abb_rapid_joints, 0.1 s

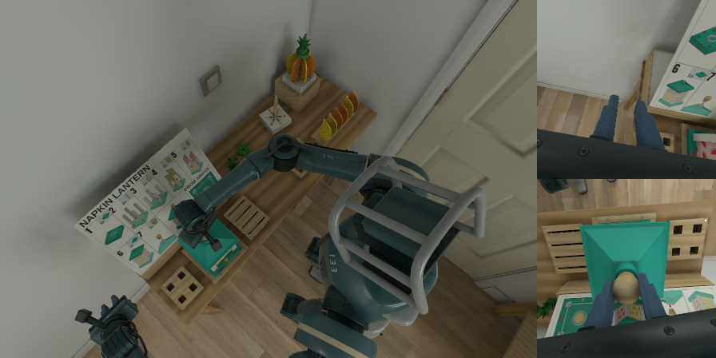R joints 91 -9 -85 60 -92 95 -106, 483 107 238, 0 0 -100, 11 99 0, 30. L joints 69 66 -62 87 -102 57 4, 610 392 257, 65 -18 -74, -27 -96 -1, 22. Torso joints 436. Base. Camera 205 239 1247, 17 -35 -92, -90 -44 1
T_ROB_R: MoveAbsJ [91.2,-8.6,-84.6,59.7,-91.7,95.0,-105.5], vmax, fine, tool0;
T_ROB_R: g_MoveTo 30.3;
T_ROB_L: MoveAbsJ [69.3,65.6,-61.8,87.0,-101.7,56.6,3.5], vmax, fine, tool0;
T_ROB_L: g_MoveTo 22.2;
Set_torso [436.2];
Set_base [0.0,0.0,0.0];

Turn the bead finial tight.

T_ROB_R: MoveAbsJ [91.2,-8.6,-84.6,59.7,-91.7,95.0,-78.0], vmax, fine, tool0;
T_ROB_R: g_MoveTo 22.5;
Set_base [-0.1,0.0,0.0];
